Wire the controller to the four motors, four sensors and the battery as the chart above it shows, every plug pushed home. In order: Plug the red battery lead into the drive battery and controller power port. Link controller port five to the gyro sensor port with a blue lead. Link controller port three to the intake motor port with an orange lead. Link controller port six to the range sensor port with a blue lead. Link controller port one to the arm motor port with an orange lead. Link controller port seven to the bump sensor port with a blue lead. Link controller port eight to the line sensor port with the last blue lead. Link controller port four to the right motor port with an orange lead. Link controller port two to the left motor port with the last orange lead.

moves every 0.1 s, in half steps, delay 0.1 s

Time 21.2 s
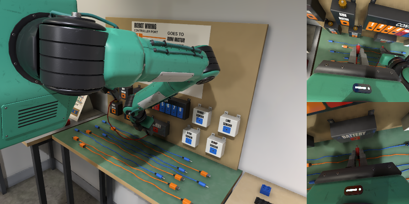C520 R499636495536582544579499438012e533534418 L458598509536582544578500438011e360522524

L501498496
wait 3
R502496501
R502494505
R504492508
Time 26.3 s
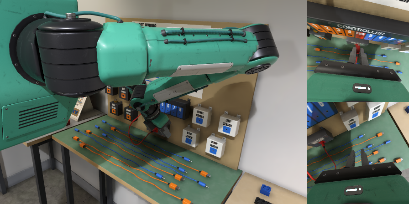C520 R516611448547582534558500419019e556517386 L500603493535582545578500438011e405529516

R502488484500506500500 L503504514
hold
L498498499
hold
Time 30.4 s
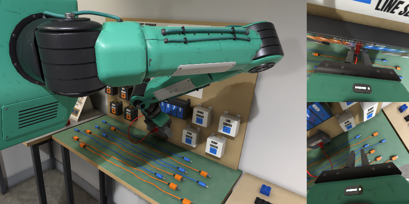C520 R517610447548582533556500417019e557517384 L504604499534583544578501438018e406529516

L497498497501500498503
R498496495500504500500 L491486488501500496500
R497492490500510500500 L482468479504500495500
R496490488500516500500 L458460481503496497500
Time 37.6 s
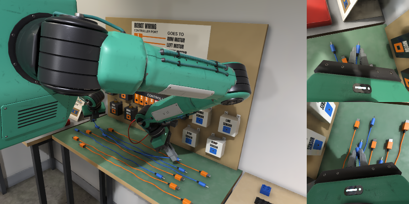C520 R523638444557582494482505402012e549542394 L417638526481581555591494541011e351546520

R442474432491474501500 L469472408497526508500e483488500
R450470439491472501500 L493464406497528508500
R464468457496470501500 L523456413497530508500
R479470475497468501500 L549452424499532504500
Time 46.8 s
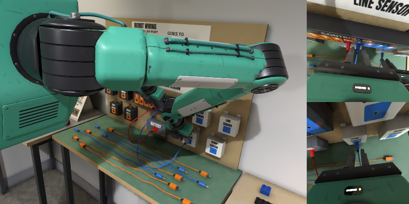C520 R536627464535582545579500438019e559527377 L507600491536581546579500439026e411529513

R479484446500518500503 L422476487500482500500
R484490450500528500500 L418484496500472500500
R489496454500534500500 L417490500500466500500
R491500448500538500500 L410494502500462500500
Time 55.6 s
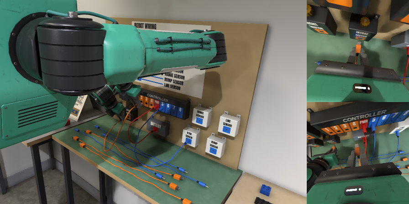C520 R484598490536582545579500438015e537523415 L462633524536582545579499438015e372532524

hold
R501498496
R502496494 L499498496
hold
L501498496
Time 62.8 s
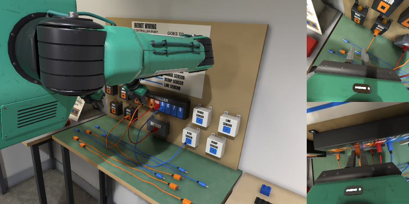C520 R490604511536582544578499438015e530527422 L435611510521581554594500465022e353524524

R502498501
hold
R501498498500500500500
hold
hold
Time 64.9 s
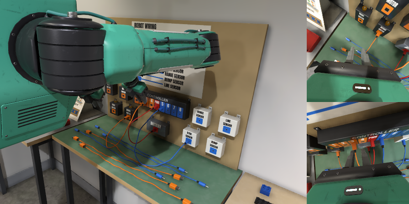C520 R490597500537581545576501435022e537522415 L434609508513582556597500476022e356525524

R546490402500536500500 L493488491500476500500
R549494399500536500500 L492488493500476500500
R551496393498536499500 L493488491500478500500
R552496391498536499500 L495488492500478500500
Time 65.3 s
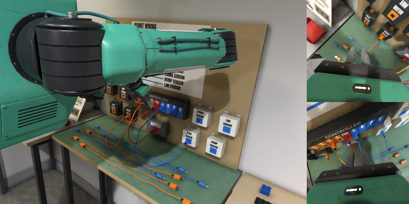C520 R500595480547581535559501419022e546522405 L432606507504582557600500493022e359526524

R551502393500534500500 L493492491500478500500
R553508394500534500500 L493498491500478500500
R554518396498536499500 L493508489500476500500
R555528401498538499500 L491516490500474500500
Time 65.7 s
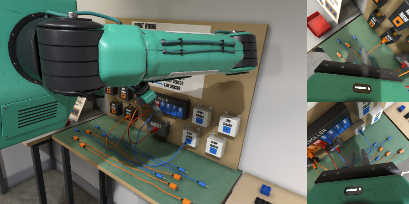C520 R510596458553581523537501407022e554524391 L430606506495582557600500509022e363528524

R552538408498540499500 L491524490500474500500
R550546414500540500500 L491532490502472501500
R547554423500540500500 L491542490502470501500
R545564429500540500500 L491550490501468498500
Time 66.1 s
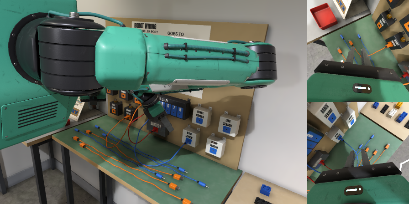C520 R521605439557582507510501400022e558530379 L429612504483582555596501529022e367535523

R545570433498540499500 L491556490501468498500
R544574437500538500500 L489560490500468500500
R543574441500538500500 L491560488500470500500
R539570446500538500500 L493556491500470500500
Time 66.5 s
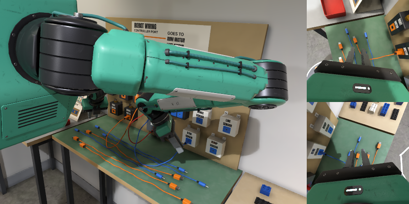C520 R530620425557582490481501402022e560539369 L427624502471582550586500551022e371545521

R536562453500540500500 L495550496501470498500
R531552460500538500500 L496544499501470498500e516528491
R533548474500536500500 L508544513500470500500
R540552489500532500500 L523550536498474499500
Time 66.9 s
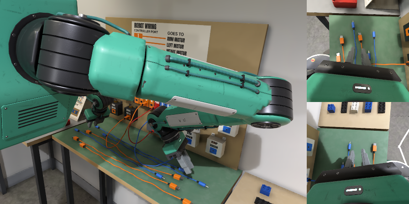C520 R538633416552582474455500411022e559546364 L426634502460581542573500568022e375552519

R546544514500526500500 L542544543499480497500
R542530536500518500500 L554526532501486498500
R534516542500510500500 L557512514501492498500
R525510537 L545504499
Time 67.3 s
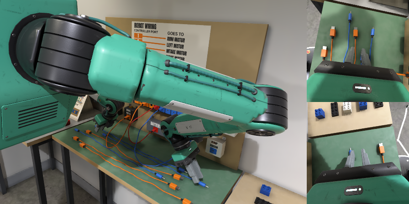C520 R547641420546581465440500420022e557549368 L436643509455582536563500578022e383556516

R515504523503500499500 L528500493
hold
L501498498500500500500
R498498499500500500500
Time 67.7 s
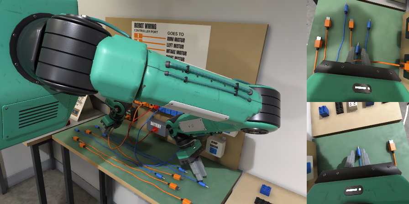C520 R550643424546582465439501421022e557550369 L441643508455582536562500578022e387556515

R500498500 L498498499
hold
hold
hold
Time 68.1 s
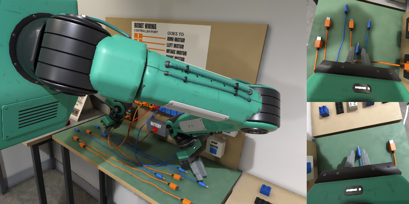C520 R550643424546582465439501421022e557550369 L441643508455582535562500578022e387556515

R496498501 L497498501
hold
hold
hold
R499510496500502500500 L490510505500510500500
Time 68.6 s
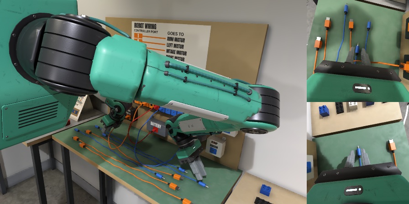C520 R550643424546582465439501421022e557550370 L441643508455582535562500578022e387556516

R499524496499504502500 L482524508500518500500
R499530497 L485530505
R498526499 L496526501
R499520497 L500520500
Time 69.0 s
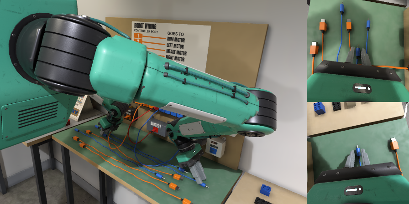C520 R550648424545582464438500422022e556553371 L439649510458582539568500573022e385558515

R499512497 L498514499
R498504499
hold
L497504497500502500500
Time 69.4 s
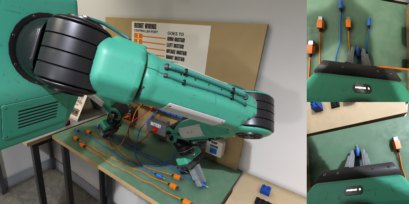C520 R550650424545582464438500422022e555554371 L439650510458582539568500573022e386558515

R497500501500500500478 L497504497500502500478
hold
hold
hold
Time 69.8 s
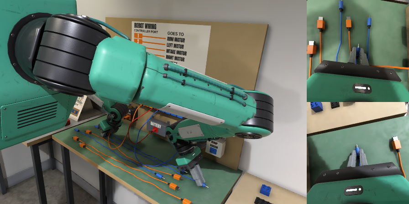C520 R550650424545582464438500422012e555554371 L439650509458582539569501573011e386559515

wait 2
R493478495 L496482494
R485458488502498501500 L491460484
R475450476502490501500 L483452470501508498500
R464458464500480500500 L477458458500520500500
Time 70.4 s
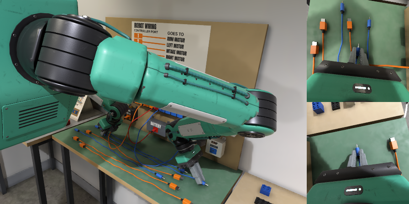C520 R548645423545582465439500421012e557550368 L438645508459582540569500572011e383556517

R459466460501470498500 L475466453500528500500
R459472460500466500500 L475474451500532500500
R459474462498464499500e509480480 L478476449500534500500
R460470469500464500500e508478484 L485470448500534500500
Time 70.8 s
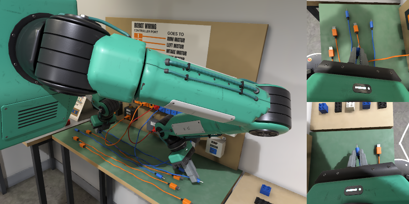C520 R540638415552582476458501409012e560546361 L433639498469582548583499556011e380552518

R464462481500464500500 L504462448500534500500
R469456491500464500500 L527456450500534500500
R479454505500464500500 L543454458502534501500
R486456516500464500500 L553456464502534501500
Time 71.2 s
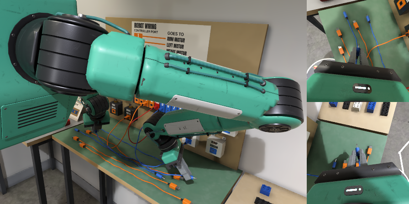C520 R533630412556582491484501401012e561541358 L435630487482582554594499533011e386549518

R489454524500464500500 L562452469500534500500
R491448531500464500500 L570448470499534502500
R493444536500464500500 L579444471500534500500
R495444538500464500500 L586444469500534500500
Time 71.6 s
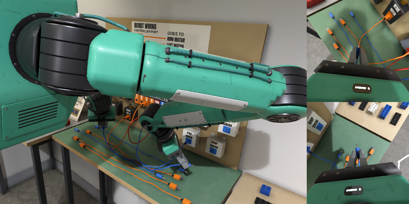C520 R531620417556582506510501401012e563533357 L449620481495582557600500509011e398542517

R497444539500464500500 L587444472500534500500
R496446541500464500500 L586444474500534500500
R498450542500464500500e502456494 L580450478500534500500
R499456544501462498500e503458492 L580456480499534497500
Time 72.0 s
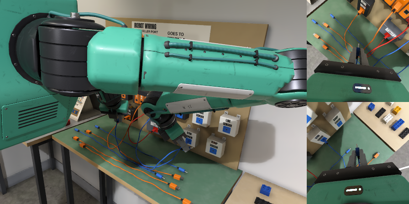C520 R531609426553582521536501407012e563524356 L467609475509582556599500484011e410533513

R502460547500464500500 L581460487499532497500
R506464553500468500500 L586464493500532500500
R516474563500468500500 L592474505500532500500
R521486571500466500500 L594486517500532500500
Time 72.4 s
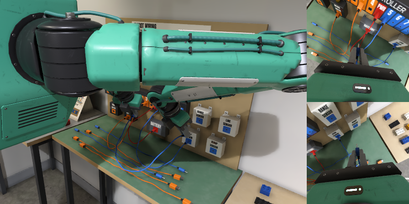C520 R533601437546582533558500419012e564518354 L485602472522582552592500461011e417526510

R526496575502464501500 L590494528501534498500
R527502573502464501500e498486512 L582502532501532498500
R528508565500474500500 L568510535500524500500
R528510557500486500500 L555512537500514500500
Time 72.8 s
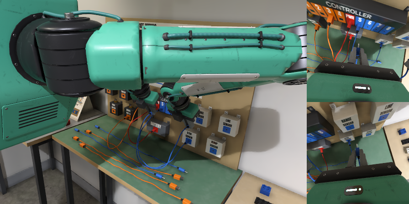C520 R539601452536582544577500436012e563515357 L505601477534582546581500441011e420524508

R525512543 L538514535
R519512530 L521514529
R509506516 L507508515
hold
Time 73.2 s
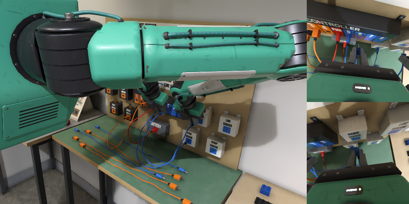C520 R545604460534583545579501439012e563516361 L513605484535582545579500438011e421525508

hold
hold
L498498499
hold
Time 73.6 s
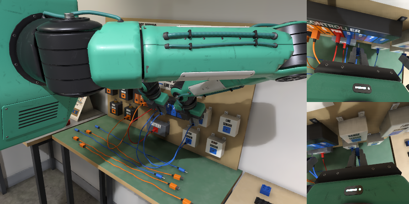C520 R545604461534582545579501439012e563516361 L513605484536582545579500438011e421526508

hold
hold
R496498501
hold
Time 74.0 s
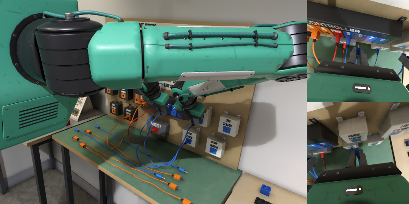C520 R545604461534582545579501438012e563516361 L513605484535582545579500438011e421526508

hold
hold
hold
hold
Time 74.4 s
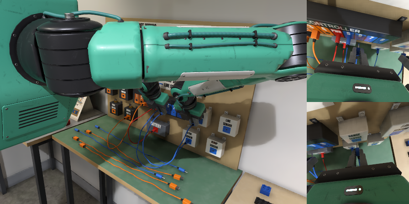C520 R545604461534582545579501438012e563516361 L513605484535582545579500438011e421526508

hold
R500498500
R502496501
R503496503
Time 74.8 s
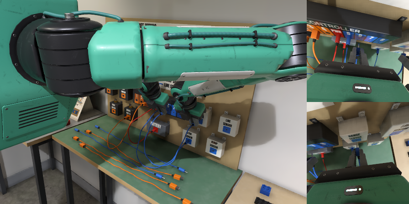C520 R545604461534582545579501438012e563516361 L513605484535582545579500438011e421526508

R504496506
R504496508
R503496510
R503498510
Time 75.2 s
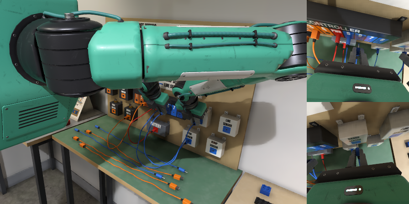C520 R547604462534582545579501438012e563516362 L513605484535582545579500438011e421526508

R504498508
R504498508
R505498508
R507498511
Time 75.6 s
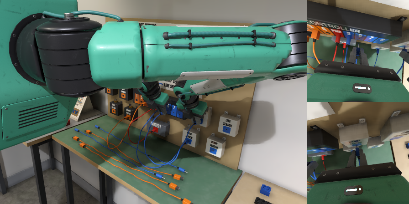C520 R548604464534583545579501439012e562516363 L513605484536582545579500438011e421526508

R507498511
R507498511
R510498514
R511498517
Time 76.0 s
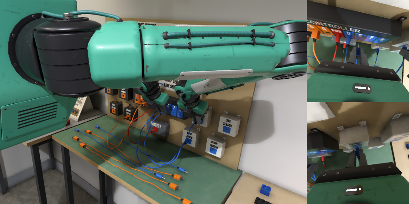C520 R548604465534583544579501439012e562516364 L513604484536582545579500438011e421526508

R511498517
R511498517
R497500501500500500500
R499498502503500499500
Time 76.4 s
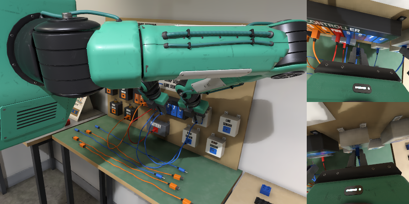C520 R549604466533583544579501438012e562515365 L512604483536582545579500438011e421526508

hold
hold
R499498504501500498500
hold
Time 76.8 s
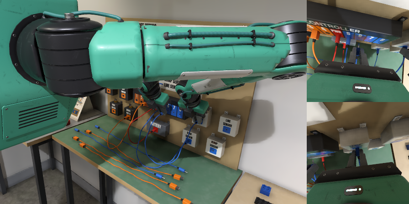C520 R549604466534583544579501439012e562516364 L513605484535582545579500438011e421526508

R497498501500500500500
hold
hold
hold
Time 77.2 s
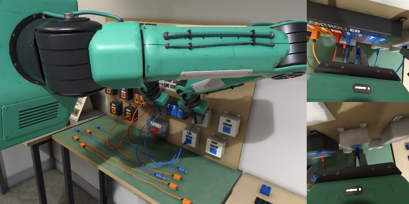C520 R549604466534583544579501438012e562516364 L513605484535582545579500438011e421526508

R496498499
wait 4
R498498499500500500514 L497498501
R498498499501500498507 L499496504
R497498501503500499500 L500496506
L504496508
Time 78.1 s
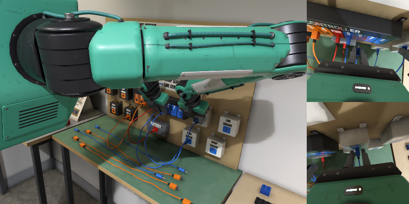C520 R549604465534583545579500438019e562516364 L513604485535582545579500438011e421525508

L504496508
L504498508
L504498508
L504498508
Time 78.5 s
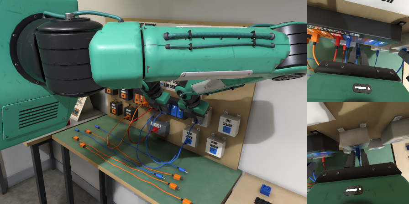C520 R549604466534582545579501438019e562516364 L514604486535582545579500438011e421525508

R497496497 L503498510
R494494494 L503498510
R492492493 L504498508
R492490493 L505496508
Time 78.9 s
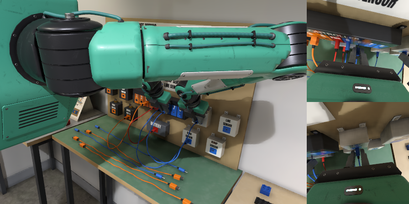C520 R549603465534582545579501438019e562516363 L516605488535582544579500438011e421525508

R492490493 L505494510
R492490493 L507496511
R492490493 L507494511
R492490493 L508494513
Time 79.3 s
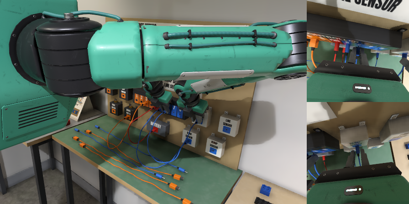C520 R547602463534582545579501439019e563515362 L517605489535583544579500438011e421526507

R494492494 L509496516
R494492494 L511496517
R493494495 L508494513
hold
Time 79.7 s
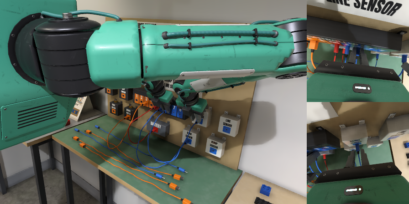C520 R546600462534582545579501438019e563515361 L517605490534583544579500438011e421526507

R501502503 L499498502501500498500
hold
hold
hold
